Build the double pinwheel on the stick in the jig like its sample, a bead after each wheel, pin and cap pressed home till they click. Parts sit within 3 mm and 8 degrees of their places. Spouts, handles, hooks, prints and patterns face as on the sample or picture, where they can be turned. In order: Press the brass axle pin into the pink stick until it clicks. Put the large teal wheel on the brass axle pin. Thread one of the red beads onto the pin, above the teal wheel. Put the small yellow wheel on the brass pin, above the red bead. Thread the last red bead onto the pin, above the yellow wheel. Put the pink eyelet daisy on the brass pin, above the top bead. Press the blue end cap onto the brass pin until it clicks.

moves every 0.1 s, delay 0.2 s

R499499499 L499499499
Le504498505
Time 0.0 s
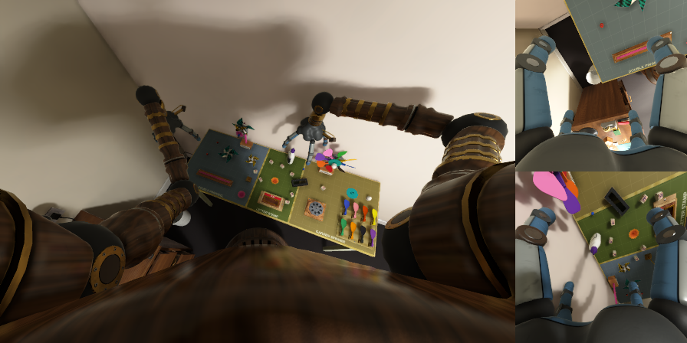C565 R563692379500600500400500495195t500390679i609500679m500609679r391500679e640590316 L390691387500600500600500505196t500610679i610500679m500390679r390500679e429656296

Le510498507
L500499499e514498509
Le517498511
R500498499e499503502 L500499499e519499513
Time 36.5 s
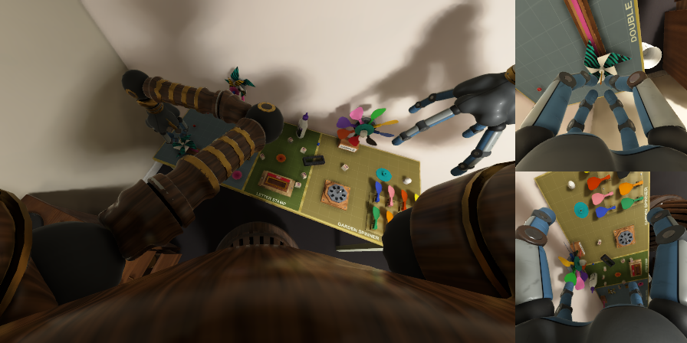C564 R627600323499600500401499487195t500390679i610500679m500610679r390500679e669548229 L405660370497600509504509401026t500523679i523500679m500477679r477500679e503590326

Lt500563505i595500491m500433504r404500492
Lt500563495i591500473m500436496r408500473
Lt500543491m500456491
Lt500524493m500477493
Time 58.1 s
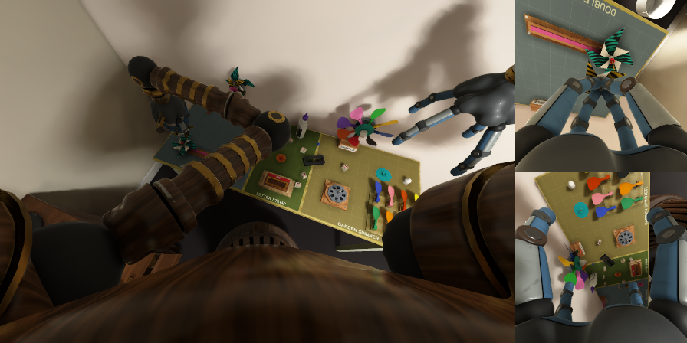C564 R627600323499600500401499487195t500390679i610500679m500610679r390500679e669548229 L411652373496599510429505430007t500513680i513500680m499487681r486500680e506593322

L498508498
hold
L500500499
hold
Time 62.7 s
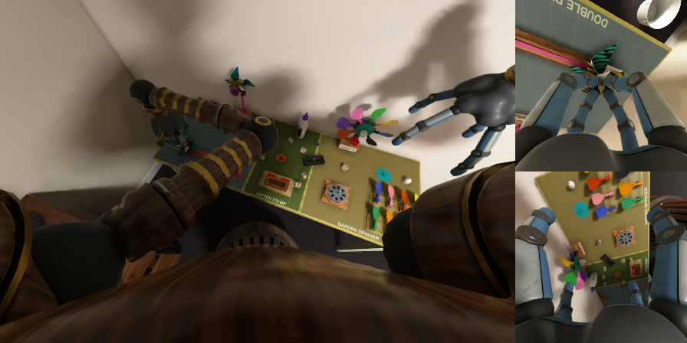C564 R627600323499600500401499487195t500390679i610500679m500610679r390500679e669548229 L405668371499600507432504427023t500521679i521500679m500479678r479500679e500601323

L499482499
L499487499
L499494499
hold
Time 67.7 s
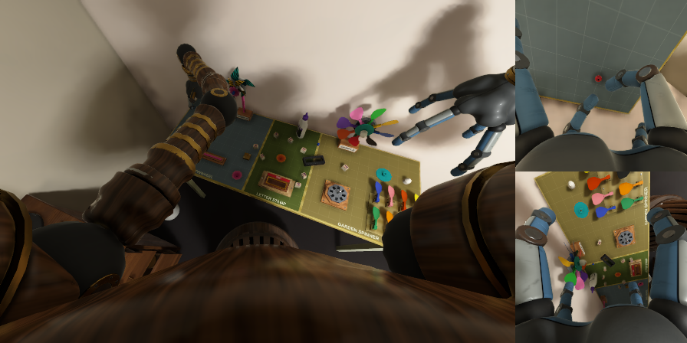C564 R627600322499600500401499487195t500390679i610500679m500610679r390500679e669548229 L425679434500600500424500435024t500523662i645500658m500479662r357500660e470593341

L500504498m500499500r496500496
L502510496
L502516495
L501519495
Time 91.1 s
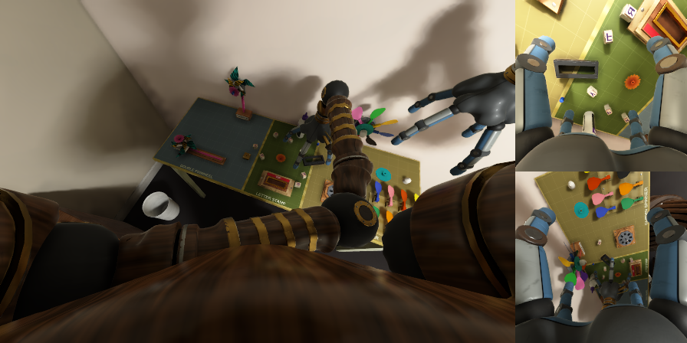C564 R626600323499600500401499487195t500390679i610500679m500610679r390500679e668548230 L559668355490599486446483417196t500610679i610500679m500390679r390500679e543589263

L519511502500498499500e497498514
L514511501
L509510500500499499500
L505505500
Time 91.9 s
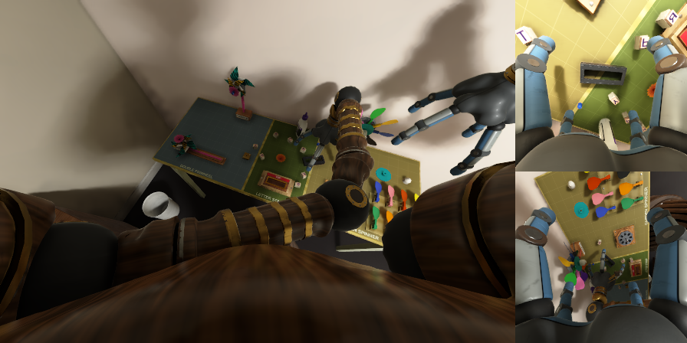C564 R626600323499600500401499487195t500390679i610500679m500610679r390500679e668548230 L570675356491598485450482415196t500610679i610500679m500390679r390500679e542589269

hold
L498503499
L497508499
L497510498
L498509498
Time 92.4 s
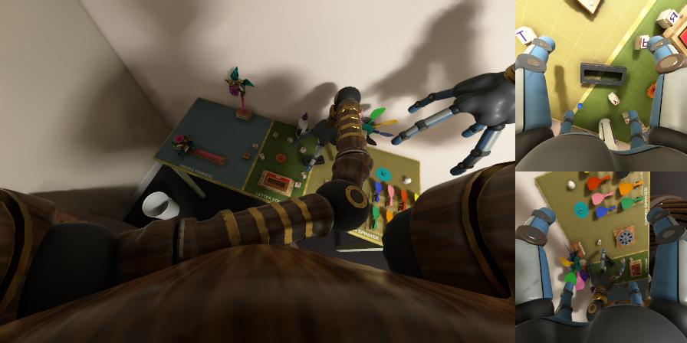C564 R626600323499600500401499487195t500390679i610500679m500610679r390500679e668548230 L570676356491598485450483415196t500610679i610500679m500390679r390500679e542589269

L495505497
L491502496
L489500495
L489499496
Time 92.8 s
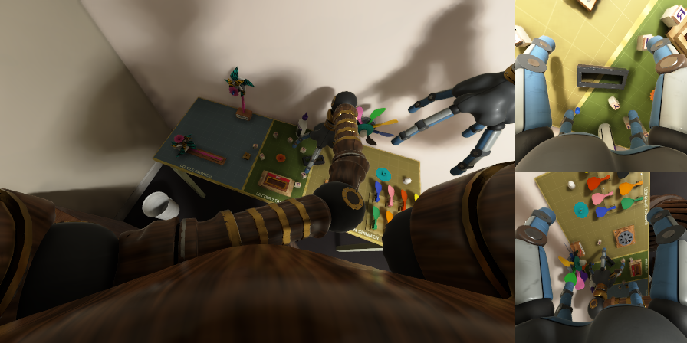C564 R626600323499600500401499487195t500390679i610500679m500610679r390500679e668548230 L569680356491598485450483415196t500610679i610500679m500390679r390500679e541592269

L490499496
L492499496
L495499497
hold
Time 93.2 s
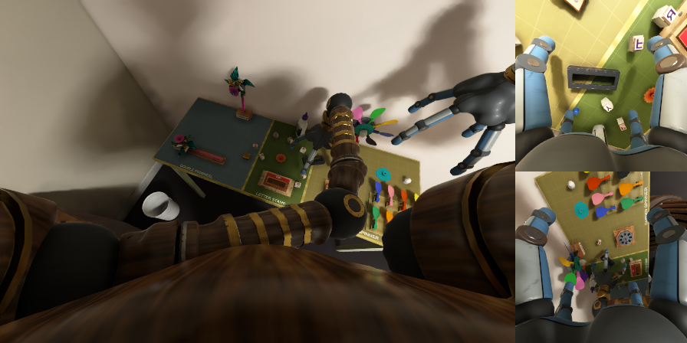C564 R626600323499600500401499487195t500390679i610500679m500610679r390500679e668548230 L564680354492599485450483415196t500610679i610500679m500390679r390500679e542593265

hold
hold
L497499498
L494499496
L491499496e501498497
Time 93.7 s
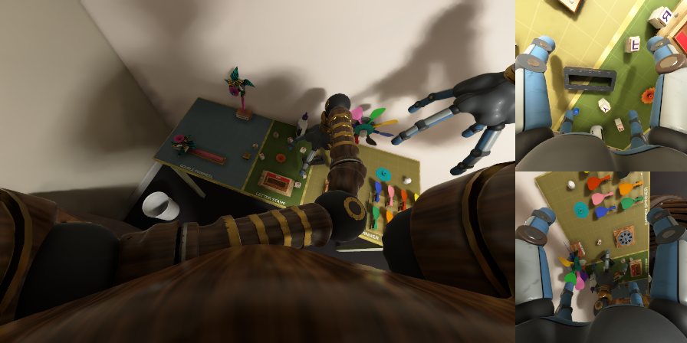C564 R626600323499600500401499487195t500390679i610500679m500610679r390500679e668548230 L563680354491598485450483415196t500610679i610500679m500390679r390500679e542594264

L490499496
L491499496
L492499496
L494499498
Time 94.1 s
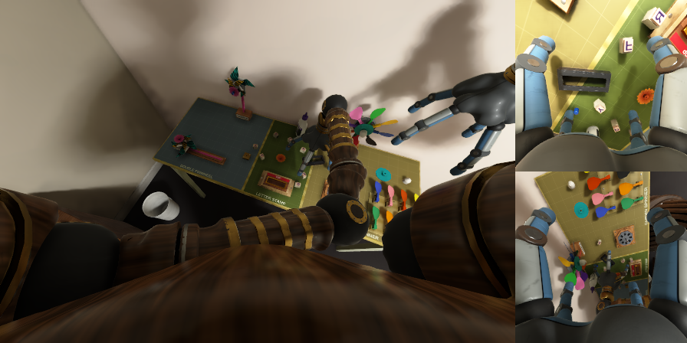C564 R626600323499600500401499487195t500390679i610500679m500610679r390500679e668548230 L560680352492599485450483415196t500610679i610500679m500390679r390500679e542594262

hold
hold
hold
L501493499
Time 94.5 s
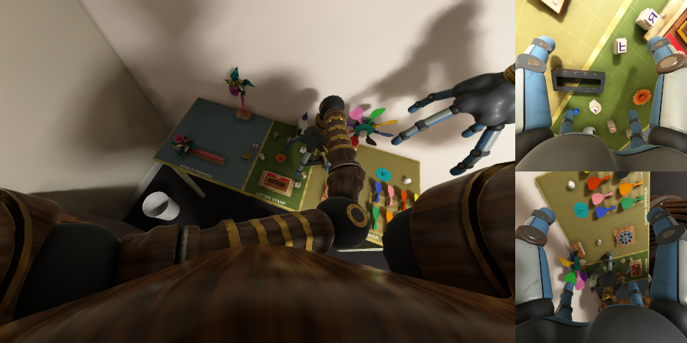C564 R626600323499600500401499487195t500390679i610500679m500610679r390500679e668548230 L558680352491598485450483415196t500610679i610500679m500390679r390500679e542594261

L502488500
L501485501
L500486501t500497500i497500500m500503500r503500500
L501490503501499500500t500491500i492500500m500508500r509500500
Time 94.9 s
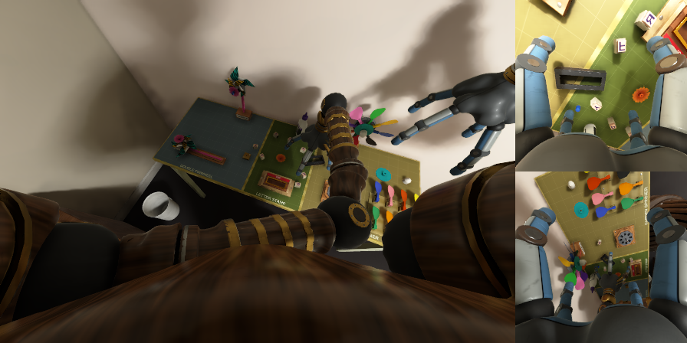C564 R626600323499600500401499487195t500390679i610500679m500610679r390500679e668548230 L559676352491599485450483415196t500610679i610500679m500390679r390500679e543592261

L501495505502497499500t500488500i489500500m500511500r512500500
L501497505502496499500t500490500i489500500m500510500r511500500
L500498505503496499500t500493499i489500499m500510499r511500499
L500498505503496498500t500495499i490500499m500510499r511500499
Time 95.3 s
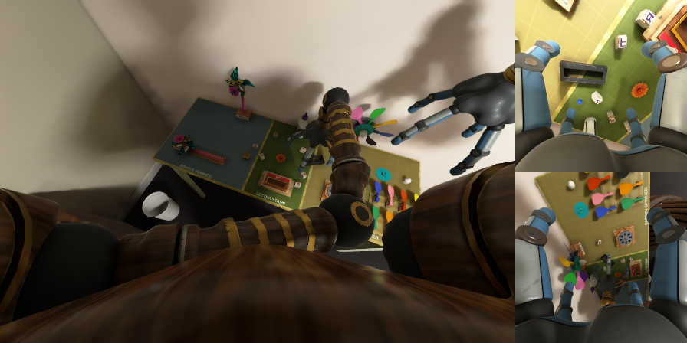C564 R626600323499600500401499487195t500390679i610500679m500610679r390500679e668548230 L559673354493599487453485413175t500597679i598500679m500402680r403500679e543591262

L501498505503496498500t500495500i489500500m500510500r511500500
L501498505503495499500t500494500i488500500m500512500r513500500
L501498505503495499500t500492500i487500500m500512500r513500500
L500498505504496499500t500491500i488500500m500512500r512500500e501497500
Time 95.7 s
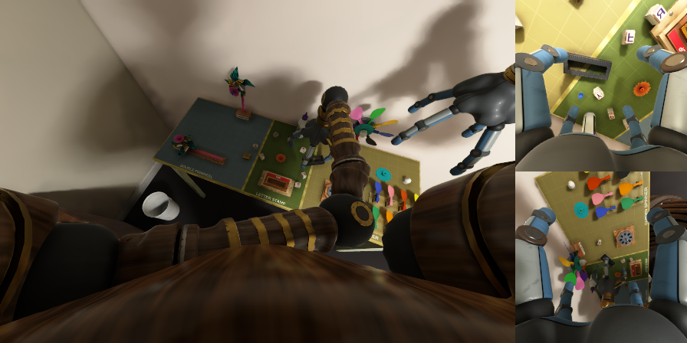C564 R626600323499600500401499487195t500390679i610500679m500610679r390500679e668548230 L560673357495599491459490409155t500590679i584500679m500415679r417500679e543591262

L500499505504496499500t500491500i488500500m500512500r512500500
L501499504503497498500t500491500i488500500m500512500r512500500
L501499505502497498500t500491500i488500500m500512500r512500500
L501499506502497499500t500491500i488500500m500512500r512500500
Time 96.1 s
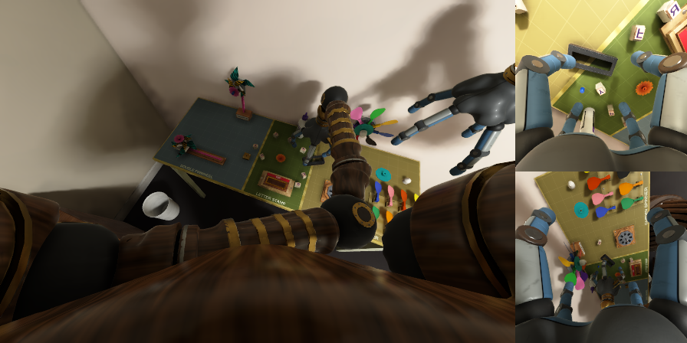C564 R626600323499600500401499487195t500390679i610500679m500610679r390500679e668548230 L561673360497600495464494407131t500580679i570500679m500429679r431500679e543590261

L501499507502497499500t500490500i488500500m500512500r512500500
L501500507501497499500t500488500i488500500m500512500r512500500
L502500507501498499500t500488500i488500500m500512500r512500500
L503500507501498498500t500488500i488500500m500512500r512500500
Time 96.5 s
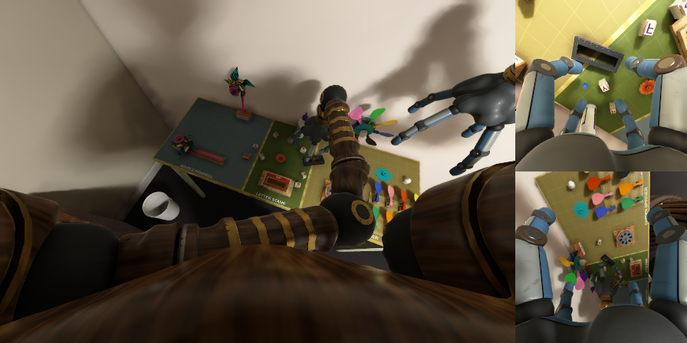C564 R626600323499600500401499487195t500390679i610500679m500610679r390500679e668548230 L562673363499600497468497405104t500567679i556500679m500443679r446500679e543590262

L502500506501498498500t500488500i488500500m500512500r512500500
L501500507501498499500t500488500i488500500m500513500r512500500
L501500507501498499500t500488500i488500500m500513500r512500500
L502501507t500488500i487500500m500513500r512500500
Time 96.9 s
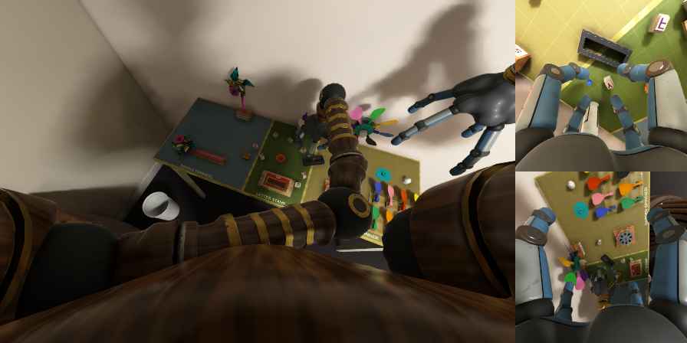C564 R626600323499600500401499487195t500390679i610500679m500610679r390500679e668548230 L563674366501600498471499404073t500551679i541500679m500458679r460500679e542590265

L502501507501498498500t500488500i487500500m500513500r513500500
L502501507t500488500i492500500m500511500r506500500
L502500506501498499500t500488500i494500499m500507499r506500499
L502500507501498499500t500488500i496500499m500504499
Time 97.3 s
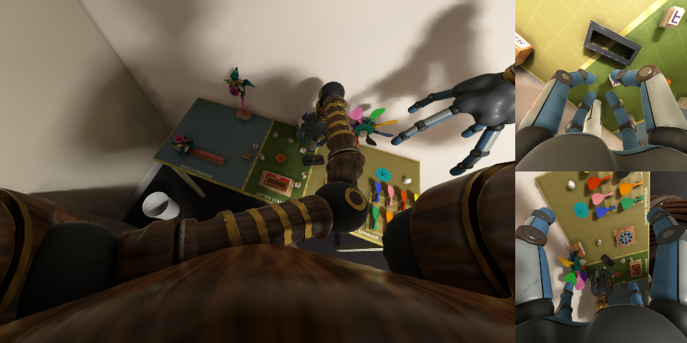C564 R626600323499600500401499487195t500390679i610500679m500610679r390500679e668548230 L564674371503600500474500403039t500533679i525500679m500475680r475500679e541590269

L502500507501498498500t500498499i493500498m500506498r507500498
L501501507501498498500t500494495i485500493m500514493r515500493
L501501506t500499500i501500500m500501500r499500500
Lt500494499i496500498m500504498r503500498
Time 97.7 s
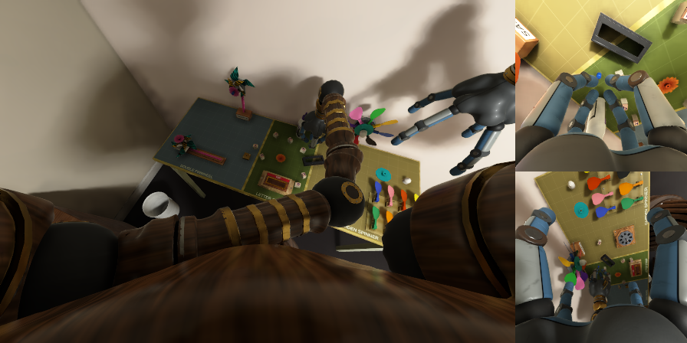C564 R626600323499600500401499487195t500390679i610500679m500610679r390500679e668548230 L566675374505600501478502403020t500524677i516500677m500484677r484500676e540590272

Lt500490496i491500494m500510494r509500494
Lt500487493i483500490m500517489r517500490
Lt500505503i507500504m500493504r493500504
Lt500507504i506499504m500494504r493499504
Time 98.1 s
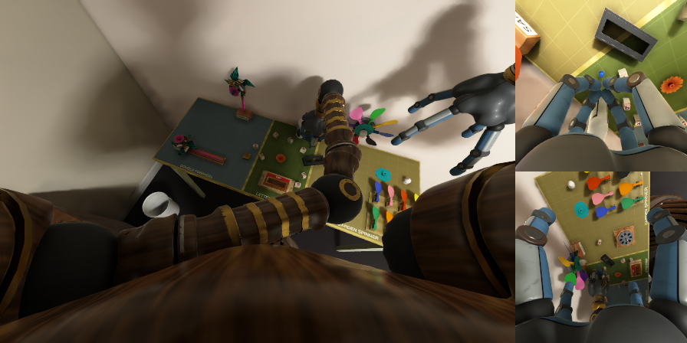C564 R626600323499600500401499487195t500390679i610500679m500610679r390500679e668548230 L566675375505600501478502403006t500515674i511501673m500489674r489501673e540590273

Lt500505503m500495503r495499503
L499499499500499500500t500504502i508500503m500491503r492500503
L500501498m500492502
L501504497r495500502e500499501
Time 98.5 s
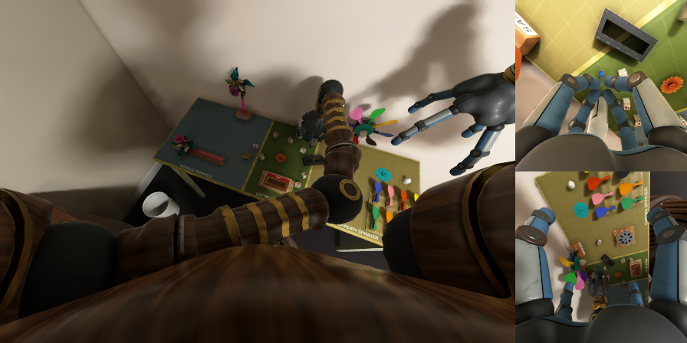C564 R626600323499600500401499487195t500390679i610500679m500610679r390500679e668548230 L566675375505600501478502402019t500521678i517500677m500483678r482500677e540590273

L501505496
L501505496
L501505496
L501504496
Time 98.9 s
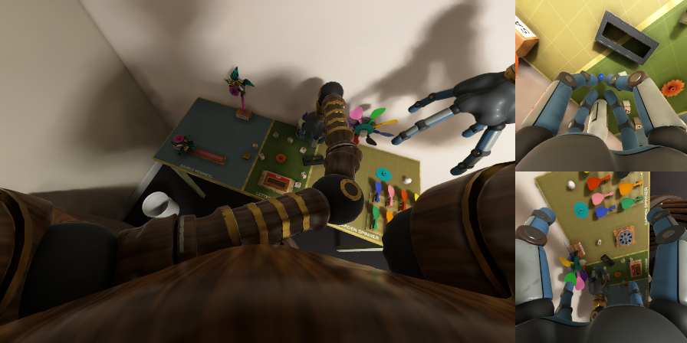C564 R626599323499600500401499487195t500390679i610500679m500610679r390500679e668548230 L567677374505600501479502402027t500523679i523500679m500477679r477500679e540590273

L500502498
hold
hold
L499499499
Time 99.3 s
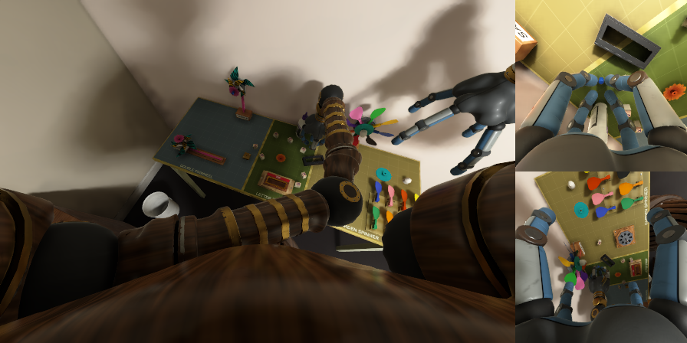C564 R626599323499600500401499487195t500390679i610500679m500610679r390500679e668548230 L567679373505600501479502402027t500523679i523500679m500477679r477500679e540591272

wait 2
L499505499
L500511499
L500512499
L500509499
hold
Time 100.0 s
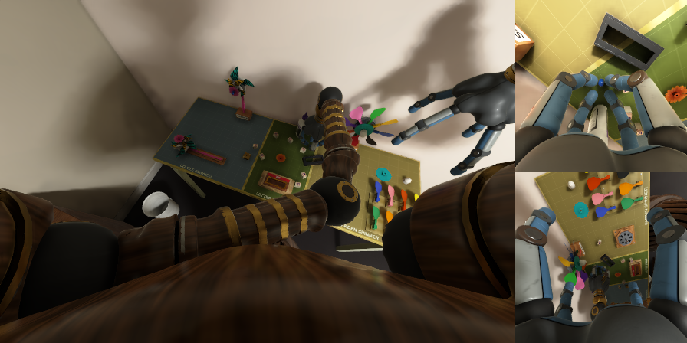C564 R626599323499600500401499487195t500390679i610500679m500610679r390500679e668548230 L567682373505600501479502402027t500523679i523500679m500477679r477500679e539593273

L499500499
Lt500497500i497500500m500503500r503500500
Lt500494500i495500500m500505500r505500500
Li494500500m500505500r506500500
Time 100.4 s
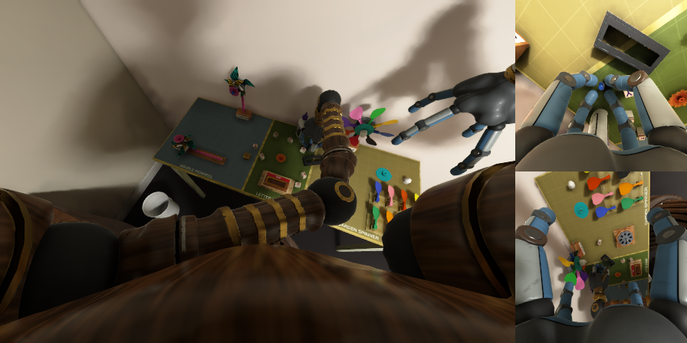C564 R626599323499600500401499487195t500390679i610500679m500610679r390500679e668548230 L568684373505600501479502402027t500523679i523500679m500477679r477500679e539594273

Lt500494500i494500500m500506500r506500500
Lt500494500i494500500m500506500r506500500
Lt500494500i494500500m500506500r506500500
Lt500494499i494500499m500506499r506500499
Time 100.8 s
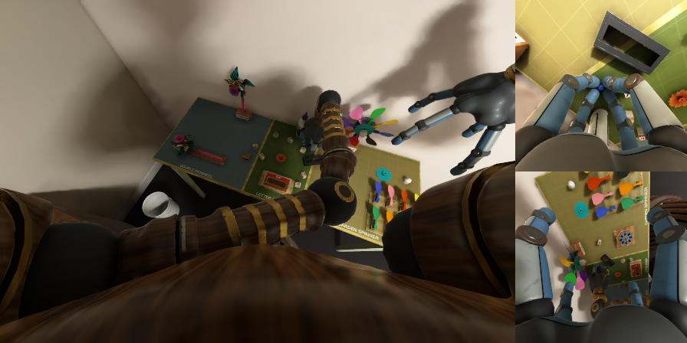C564 R626599323499600500401499487195t500390679i610500679m500610679r390500679e668548230 L568684373505600501479502402016t500517679i517500679m500482679r483500679e539594273

Lt500498499i496500498m500504498r504500498
Lt500495497i492500495m500508495r508500495
Lt500492494i488500492m500512492r512500492
Lt500491494i487500492m500513492r513500492
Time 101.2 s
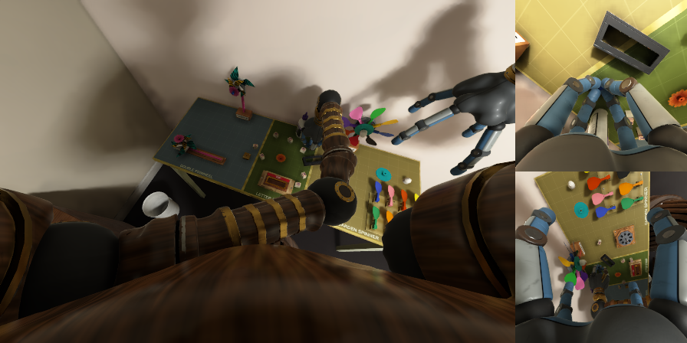C564 R626599323499600500401499487195t500390679i610500679m500610679r390500679e668548230 L568684373505600501479502402008t500513680i514500680m500485680r486500680e539594273

Lt500492495
hold
hold
L499494499t500488493i482500489m500518489r518500489
L498487498t500485490i477500485m500523485r523500485
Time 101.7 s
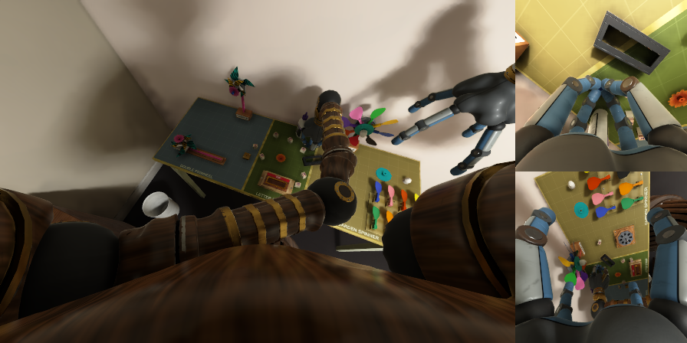C564 R626599323499600500401499487195t500390679i610500679m500610679r390500679e668548230 L568684373505600501479502402006t500512678i513500679m500486679r487500679e539594273

L497478496
L496470495t500485491i477500485r523499485e506485494
L494460494e506487492
L489455493e504493490
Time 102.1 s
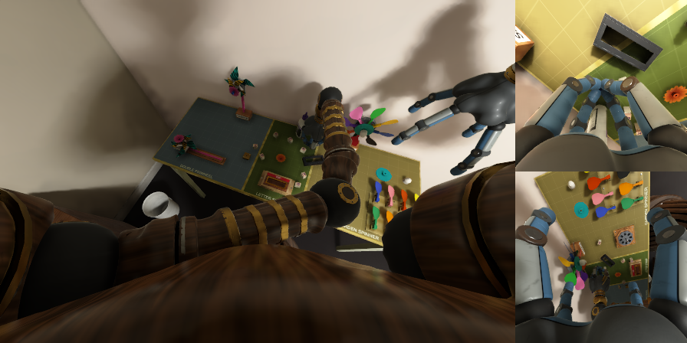C564 R626599323499600500401499487195t500390679i610500679m500610679r390500679e668548230 L567679373505600501479502402005t500511678i512500679m500487678r488500678e540592271

L477460494
L463470496e501501495
L454486499
L449499501
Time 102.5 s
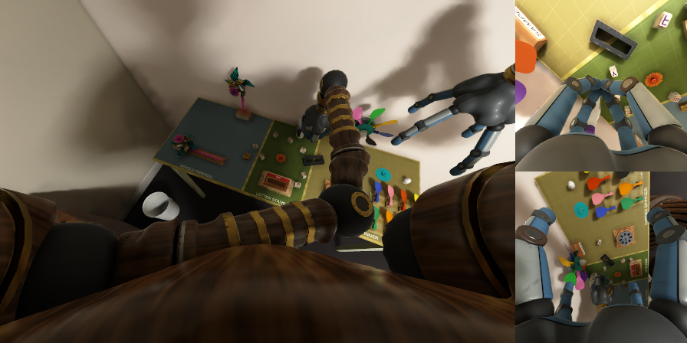C564 R626600323499600500401499487195t500390679i610500679m500610679r390500679e668548230 L561662371505600502479503402005t500512678i512500679m500487678r488500678e543588266

L446504502
L446505501e495510507
L447505501e495509508
L448505500e494510510
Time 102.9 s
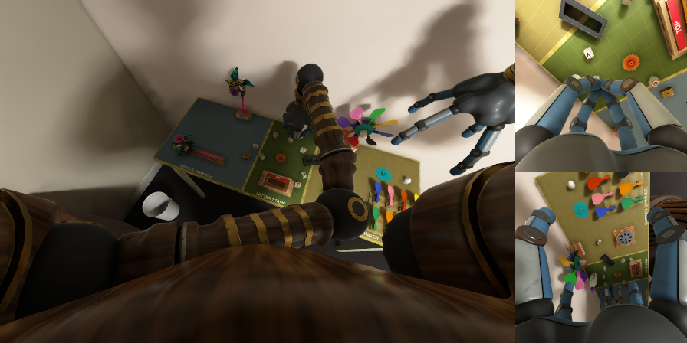C564 R626600323499600500401499487195t500390679i610500679m500610679r390500679e668548230 L540659371506600501479503402005t500512678i512500679m500487678r488500678e542593266

L447504500e493510512
L447502501500500501500e493509514
L448502500e492509516
L448501499e491509517
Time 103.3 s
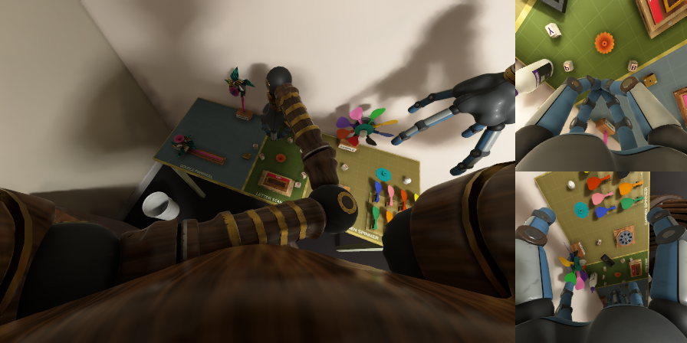C564 R626600323499600500401499487195t500390679i610500679m500610679r390500679e668548230 L514661371505600501478503402005t500512678i512500679m500487678r488500678e539598271

L447500499e490508519
L447499499500500502500e489508520
L448498498e488508520
L448497497e486507523
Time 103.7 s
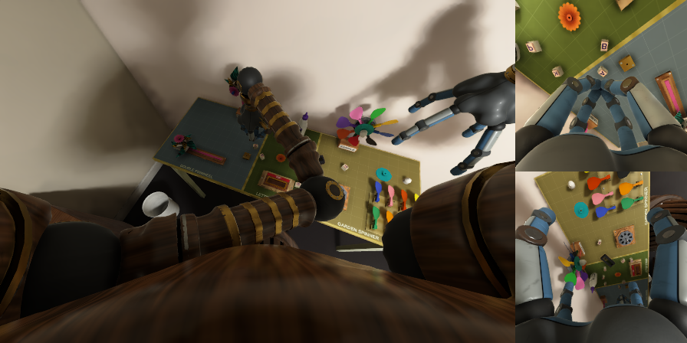C564 R626599323499600500401499487195t500390679i610500679m500610679r390500679e668548230 L490662371505600502478503402005t500512678i512500679m500487678r488500678e534601280

L447496497e489495527
L448495497e491484530
L448494497e487491529
L448493496499500501500e482500529
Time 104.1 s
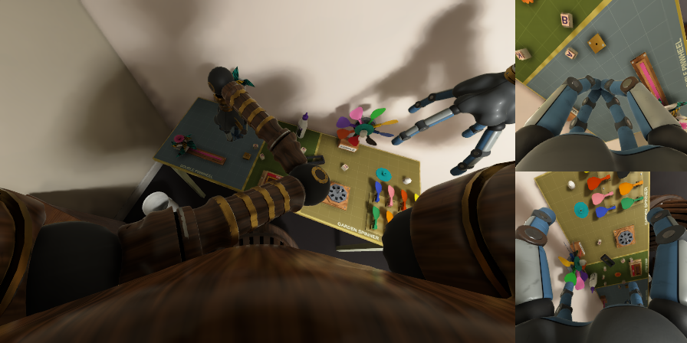C564 R626600323499600500401499487195t500390679i610500679m500610679r390500679e669548230 L467660370504600502478502402005t500511678i512500679m500487678r488500678e529599291

L448493496e481500529
L448492496e480494531
L448492495e478496530
L448492495e478488532
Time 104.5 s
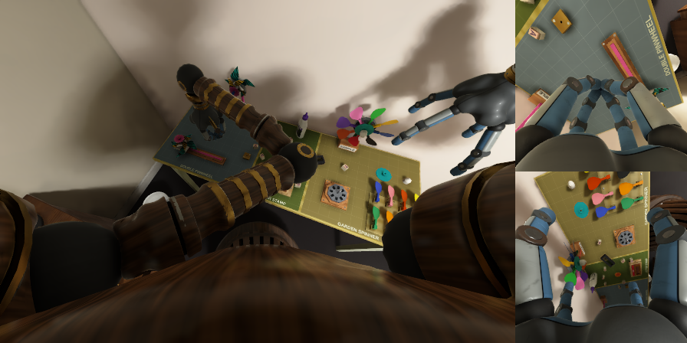C564 R626600323499600500401499487195t500390679i610500679m500610679r390500679e669548229 L444658369504600501478501402005t500511678i512500679m500487678r488500678e520598306

L448493496500500501500e478480533
L450494498e473487531
L453499502e470501526
L458505507e470505522
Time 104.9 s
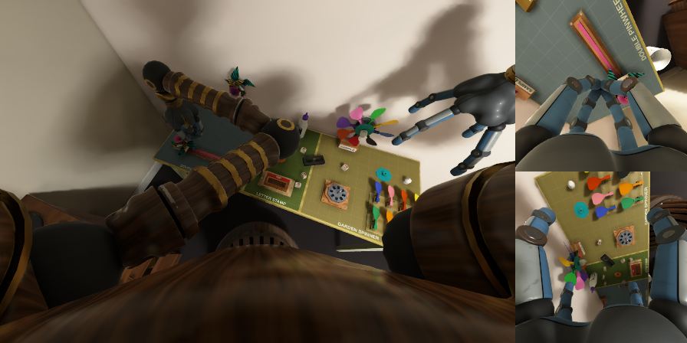C564 R627600323499600500401499487195t500390679i610500679m500610679r390500679e669548229 L421655367503600501478501402005t500511678i512500679m500487678r488500678e508592321

L470508508e478504515
L483506506
L493503503
L498500500
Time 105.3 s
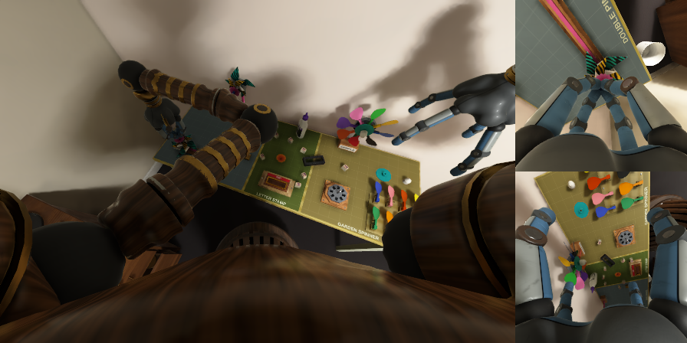C564 R627600323499600500401499487195t500390679i610500679m500610679r390500679e669548229 L406657370503600500478501402005t500511678i512500679m500487678r488500678e497593328

hold
hold
hold
L499503499
